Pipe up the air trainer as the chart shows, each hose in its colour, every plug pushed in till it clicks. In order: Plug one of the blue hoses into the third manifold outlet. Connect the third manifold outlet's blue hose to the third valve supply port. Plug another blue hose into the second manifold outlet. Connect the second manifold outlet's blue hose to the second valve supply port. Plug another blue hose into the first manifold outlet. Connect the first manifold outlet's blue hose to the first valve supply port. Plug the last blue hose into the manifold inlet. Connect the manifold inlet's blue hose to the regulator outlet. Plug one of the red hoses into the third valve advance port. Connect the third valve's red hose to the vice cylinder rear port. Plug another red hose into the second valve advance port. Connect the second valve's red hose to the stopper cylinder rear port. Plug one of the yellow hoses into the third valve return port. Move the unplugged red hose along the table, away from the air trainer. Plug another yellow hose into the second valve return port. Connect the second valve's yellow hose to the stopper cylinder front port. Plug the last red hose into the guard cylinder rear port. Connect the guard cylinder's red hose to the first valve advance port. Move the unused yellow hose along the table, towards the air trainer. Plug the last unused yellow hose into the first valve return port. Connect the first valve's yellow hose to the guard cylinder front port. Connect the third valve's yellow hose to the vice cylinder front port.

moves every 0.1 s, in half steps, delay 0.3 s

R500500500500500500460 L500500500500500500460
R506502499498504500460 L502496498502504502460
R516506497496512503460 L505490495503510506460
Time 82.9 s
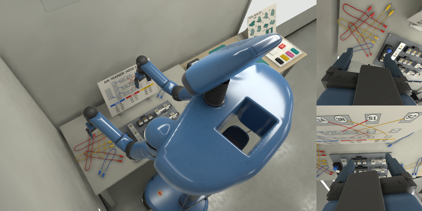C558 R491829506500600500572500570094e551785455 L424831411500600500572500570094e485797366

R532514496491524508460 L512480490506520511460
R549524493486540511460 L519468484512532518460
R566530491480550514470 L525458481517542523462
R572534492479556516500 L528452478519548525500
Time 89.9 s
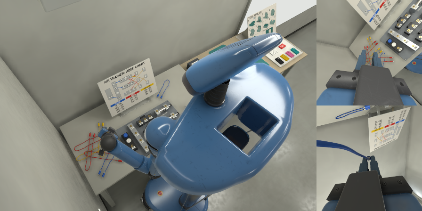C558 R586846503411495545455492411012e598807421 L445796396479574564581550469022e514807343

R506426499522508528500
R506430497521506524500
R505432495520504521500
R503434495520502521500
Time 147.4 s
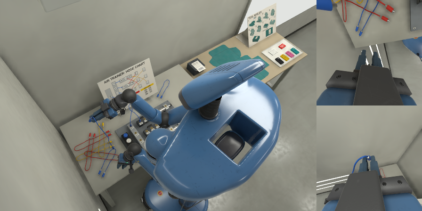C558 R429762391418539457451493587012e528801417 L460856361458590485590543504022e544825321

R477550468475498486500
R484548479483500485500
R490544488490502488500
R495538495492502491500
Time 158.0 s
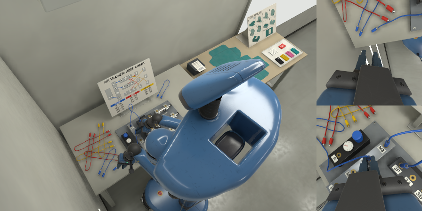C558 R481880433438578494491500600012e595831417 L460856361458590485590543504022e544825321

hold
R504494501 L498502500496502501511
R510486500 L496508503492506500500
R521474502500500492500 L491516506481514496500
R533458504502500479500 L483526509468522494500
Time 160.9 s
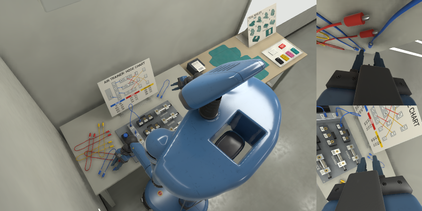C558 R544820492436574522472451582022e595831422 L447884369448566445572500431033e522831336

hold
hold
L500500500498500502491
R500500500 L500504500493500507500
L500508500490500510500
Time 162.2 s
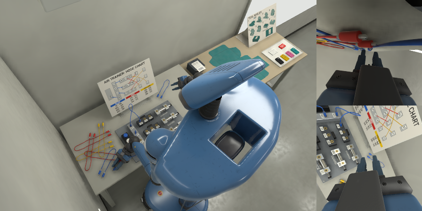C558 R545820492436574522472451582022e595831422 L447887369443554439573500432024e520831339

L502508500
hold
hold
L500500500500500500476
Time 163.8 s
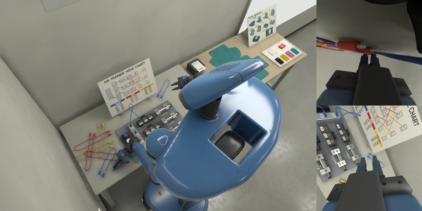C558 R545820492436574522472451582022e595831422 L447889368443555439573500432012e520831340

L539440545531486490500
L553458565542480486500
L564474577552478482500
L569482584555476479500
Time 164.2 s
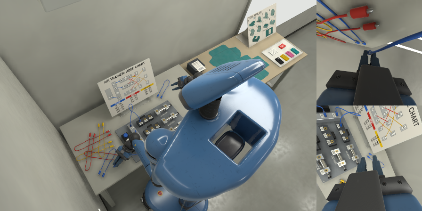C558 R545820492436574522472451582022e595831422 L449876371446560442575503434012e521831337

L570484586557474479500
L570482588557474479500
L570480588557476479500
L570478588557476479500
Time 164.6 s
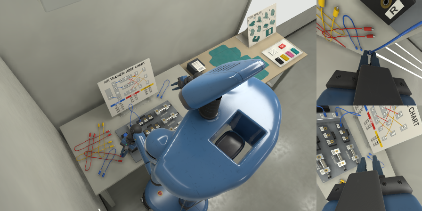C558 R545820492436574522472451582022e595831422 L463869387463584461585515450012e520831339

L570476588557476479500
L568476591557476481500
L566474591557474481500
L566474587557476479500
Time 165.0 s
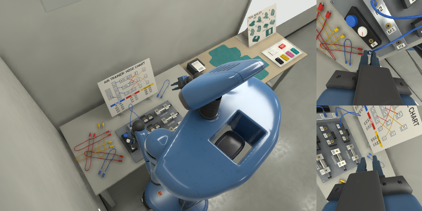C558 R545820492436574522472451582022e595831422 L478865406481598495595517474012e520831339

L560478580553478480500
L547496562542482484500
L533518545529488490500
L519542523517494495500
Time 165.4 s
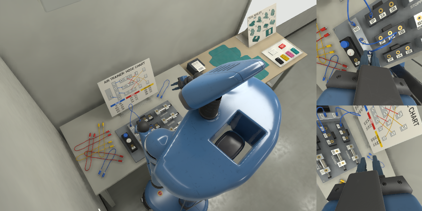C558 R545820492436574522472451582022e595831422 L493859426492594534600509498012e521831334

L506560509
L500564502
L500556500
L500536500
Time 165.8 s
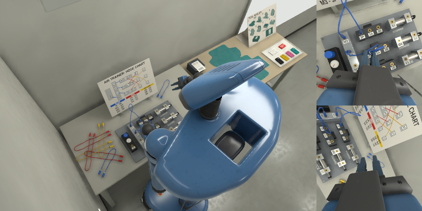C558 R545820492436574522472451582022e595831422 L500862436495584553600500509012e522830329

L502518500
L502508498
hold
L500500500
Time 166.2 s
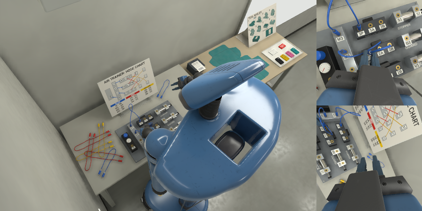C558 R545820492436574522472451582022e595831422 L500874436495584554600500509012e522830327

hold
hold
L500506502504500499500
L498512502506500501500
L498514500504500501500
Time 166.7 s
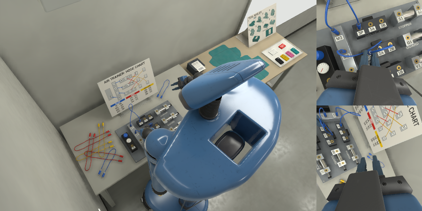C558 R545820492436574522472451582022e595831422 L500875436495584554600500509012e522830327

L500512498
L502512500
L502512500
L500510500
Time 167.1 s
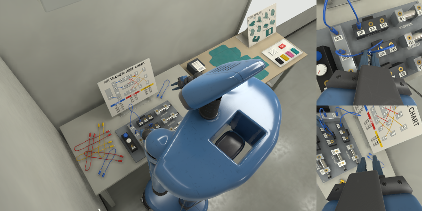C558 R545820492436574522472451582022e595831422 L500877436495582557600500509012e523829326

hold
hold
L500516498
L500524498
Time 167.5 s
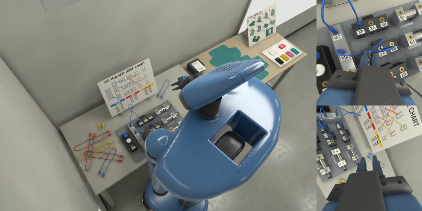C558 R545820492436574522472451582022e595831422 L500878436495582557600500509012e523829325

L500526498
L502528498
L500512498
L500502498
L500500500
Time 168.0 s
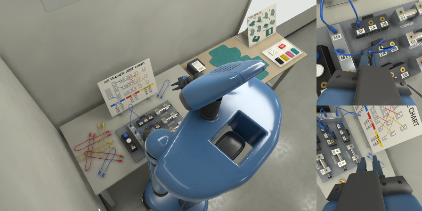C558 R545820492436574522472451582022e595831422 L500880436494581558600500509012e523829325

hold
hold
hold
L500500500500500500510
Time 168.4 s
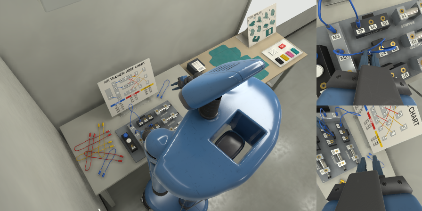C558 R545820493436574522472451582022e595831422 L500880436495582557600500509012e523829325

hold
hold
hold
hold
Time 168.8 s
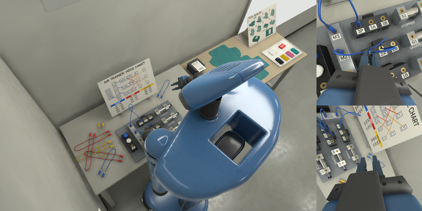C558 R545820492436574522472451582022e595831422 L500880436495582557600500509012e523829325

hold
L500498498
L501492494
L501480485496500499500
L503462475485500499500
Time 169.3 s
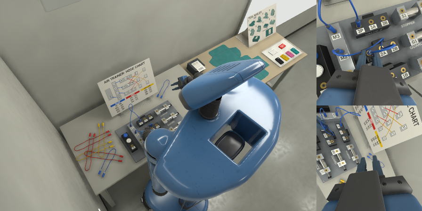C558 R545820492436574522472451582022e595831422 L500880436495582557600500509022e523829325

L503448465473500497500
L503438463460500493500
L505430464455500486500
L510430476470502469500
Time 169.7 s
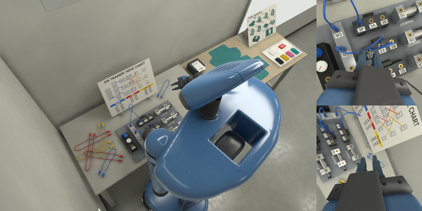C558 R545820492436574522472451582022e595831422 L501876433495585553600500509022e523829324

L512430488493502452500
L512432498516502446500
L513428504532500445500
L510420508542496451500
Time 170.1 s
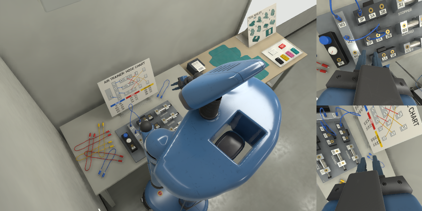C558 R545820492436574522472451582022e595831422 L502861426507595529599490509022e520831336

L504412509545492461500
L490406510544492477500
L469404510540492496500
L438424506527490515500
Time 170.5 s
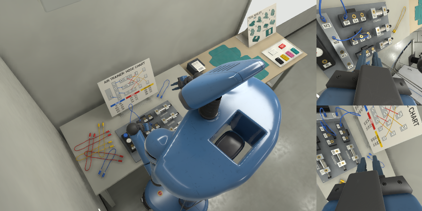C558 R544820492436574522472451582022e595831422 L504845426542578547587451503022e521831338

L411452503514488528500
L393488502498486541500
L388522499485484550500
L401556495476484554500
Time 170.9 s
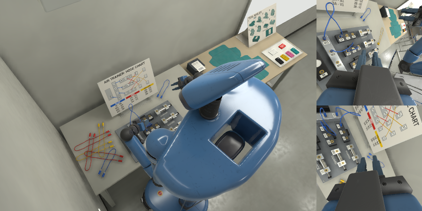C558 R545820492436574522472451582022e595831422 L497826428542559569585448493022e522831339

L421582493467486553500
L449600491463490552500
L472608491463496550500
L486610492469500541500
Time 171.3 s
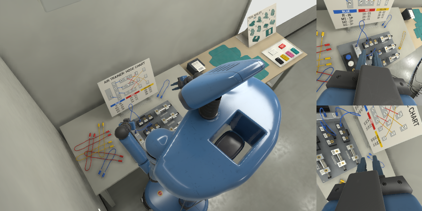C558 R544820492436574522471451582022e595831422 L474830427511574566598480506022e517831344

L493604493477502531500
L497592494487502517500
L500578498
L500558500
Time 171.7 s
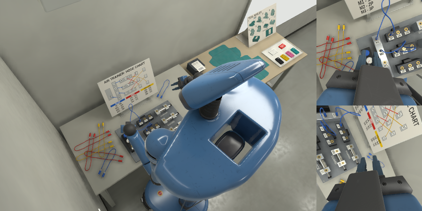C558 R545820492436574522472451582022e595831422 L467852426481587545598516510022e521831339

L502540500
L502524500
L501512496
L499502482497502505500
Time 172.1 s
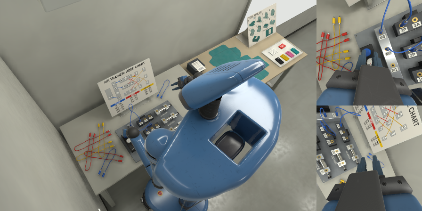C558 R545820492436574522472451582022e595831422 L466869426475588540597524508022e523831335

L497492462493502507500
L493480430486500511500
L489472398476498515500
L489468378470498516500
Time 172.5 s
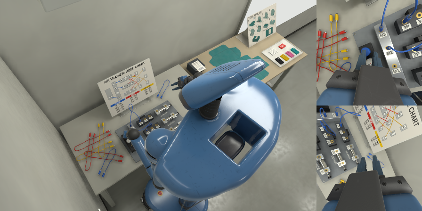C558 R545820492436574522472451582022e595831422 L466873424474588540596525507022e524830333

L489464368468494514500
L488462364465490511500
L488464364465486509500
L489466370467484506500
